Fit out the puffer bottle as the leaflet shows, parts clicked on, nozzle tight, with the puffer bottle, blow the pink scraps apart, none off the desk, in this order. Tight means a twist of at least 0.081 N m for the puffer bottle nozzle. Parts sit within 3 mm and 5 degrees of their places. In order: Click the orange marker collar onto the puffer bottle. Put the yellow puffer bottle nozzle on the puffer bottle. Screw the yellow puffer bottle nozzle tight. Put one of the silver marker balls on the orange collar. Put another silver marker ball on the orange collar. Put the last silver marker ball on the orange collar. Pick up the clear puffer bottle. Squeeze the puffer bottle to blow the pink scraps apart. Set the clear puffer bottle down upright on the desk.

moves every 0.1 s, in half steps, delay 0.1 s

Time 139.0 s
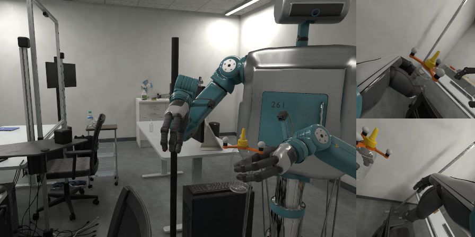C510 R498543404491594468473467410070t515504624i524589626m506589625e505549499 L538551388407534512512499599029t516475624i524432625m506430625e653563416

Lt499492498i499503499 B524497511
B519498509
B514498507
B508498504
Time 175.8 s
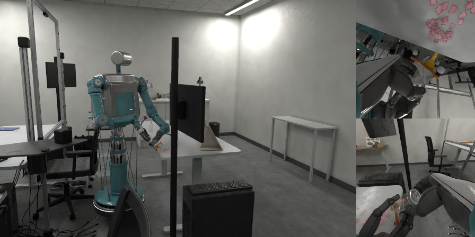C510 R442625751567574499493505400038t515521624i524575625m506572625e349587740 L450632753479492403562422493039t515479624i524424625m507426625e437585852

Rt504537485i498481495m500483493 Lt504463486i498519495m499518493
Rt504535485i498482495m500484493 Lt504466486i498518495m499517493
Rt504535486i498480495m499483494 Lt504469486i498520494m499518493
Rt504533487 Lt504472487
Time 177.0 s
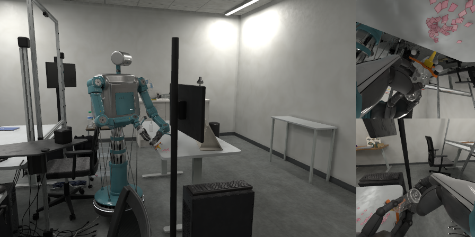C510 R442626751567574500494505400025t515528623i525570625m505566624e349587740 L450632753479492403562422493015t514466623i523436624m507437624e437585852

hold
hold
hold
hold
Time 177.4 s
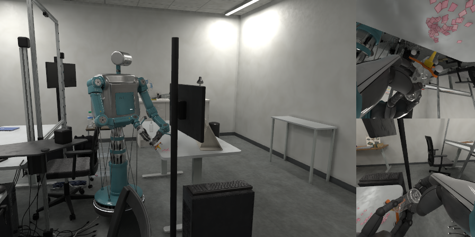C510 R442626751567574500494506400025t515528623i525570625m505566624e349587741 L450632753479492403562422493015t514466623i523436624m507437624e437585852

R503498497t502520494i498489498m500492497 L505500503t503481493i499509497m499509496
R507498499t500502500i500499500m500499500 L509500505t500498500i500501500m500501500
R510500502502502499500t500499500i500501500m500501500 L514502507502500499500t500501500i500499500m500499500
R514502507i500501500 L515502509t500499499i500500499
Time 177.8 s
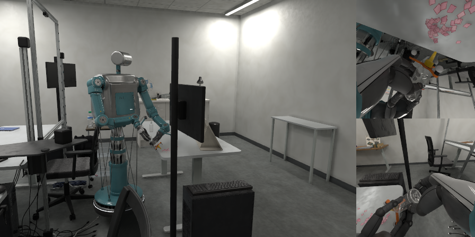C510 R443625751567574500493506400030t515525624i525572625m505568624e350587741 L451632753479492403562422493024t514472624i523432625m507434625e438585852

R518502509t500501499i500501500m500500499 L519500510t500495498i499501499m500501499
R520500509t500501499i500501499m500500499 L522500511502500499500t500495498i499501499m500501499
R522500511502500499500i500501499m500500499 L523500509t501502499i500496500m500496499
R520502509502502499500e521494506 L520500509502502499500t501503499i500495500m500496499
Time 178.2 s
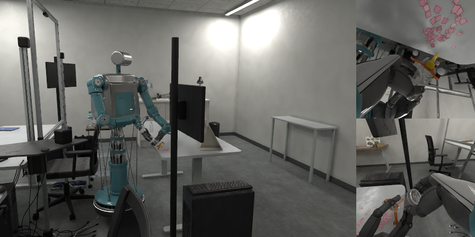C510 R447626753568573500493506400037t515521623i525575625m505571624e353587744 L455632755479494403561421492033t514477624i523428625m507430625e440584852

R519500508t500504499i500501500 L519500508t502502500i501495500m500497499
R515500506t500501501i499499501m501500501 L516500507500500497500i501497500m499498500
R509500505502500499500 L512500505t500497500i500501500m499501500
R505500503i499498500 L508500504i500503500m500502500
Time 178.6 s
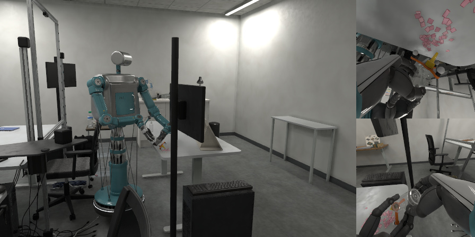C510 R450626754568573500492507401039t515521624i525576625m506572625e357586745 L459632757478494403560420491043t516481624i524422625m506424625e442583852

R504500502t500503500m500498500 Lm500503500
hold
hold
Rt500502500 Lt499498500m500501500
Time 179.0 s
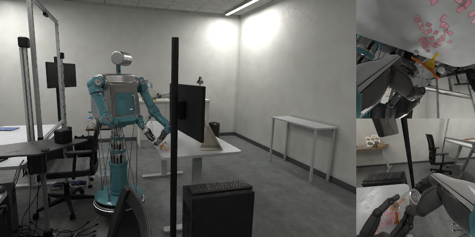C510 R451626755569573500492508401038t515521624i524575625m506572625e357586745 L460632757478494403560420491040t515480624i524424625m506426625e442583852

Rm500499500
Rt501511498i500495499m500495498 Lt500488499i499505500m500505499
Rt502525493i499488498m500489496 Lt501474493i499512498m500512496
Rt504537486i498482496m500483493 Lt503463486i498519495m499518493
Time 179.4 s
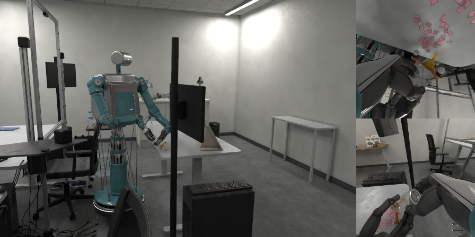C510 R451626755569573500492508401031t515525624i524573625m506569624e357586745 L460632757478494403560420491031t515474624i523427625m506429624e442583852

Rt504536485i498481495m500483493 Lt503467486i498518495m499517493
Rt505535485i497480494m499482493 Lt504470487i498519495m499518494
hold
Lt505471487i499517495m500517494
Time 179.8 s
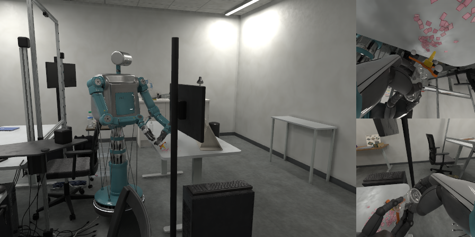C510 R451626755569573501493508401024t515529623i524571624m505565623e357586746 L460632757478494403560420491016t514466622i522434624m506436623e442583852

Rm500485494 Lt505468485i499517495m500517493
Lt505467485m499516494
hold
hold
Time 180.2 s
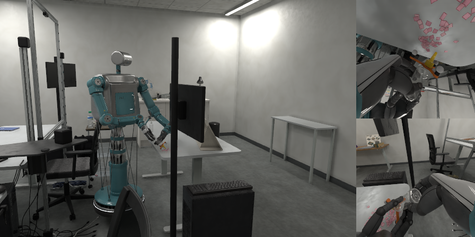C510 R451626755569573501493508401024t515529623i524570624m505565623e357586745 L460632757478494403560420491015t514466623i523436624m505437624e442583852

hold
R499500496t504533487i498482496m501486495 Lt504469486
R499500493500496500500t502517495i499491498m500493498 L501502504500494500500t502484494i499508498m500508497
R499500493500490500500t500500499i499500500m499500500 L498502504501488502500t500501500i500500501m500501500
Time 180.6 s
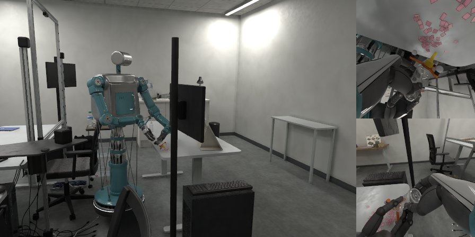C510 R451626755569573502494508400026t515528623i524571625m506566624e357586745 L460632757479494402560420492016t514467623i523435624m505437624e442583852

R500500490500484500500t500499500i499501500m499500500 L498500504501482502500i500499500m500499500
R502500490501478502500i500501500m500500499 L497498503500478500500t501498499i500500499m500499499
R504500489501476502500t500502500i500501500m500500499 L496500501502476499500t501495499i500501499m500501499
R505500488503474500500t500502499i500502500m500501499 L497500500503474500500t501495498i500501499m500501499
